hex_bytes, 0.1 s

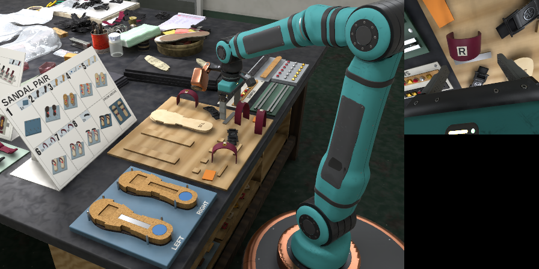R 91 757 1302, 0 100 -1, -48 -1 -88, 104. Camera 805, -1 55 83, 100 1 0

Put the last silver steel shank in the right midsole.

7FD8028048008008000ED
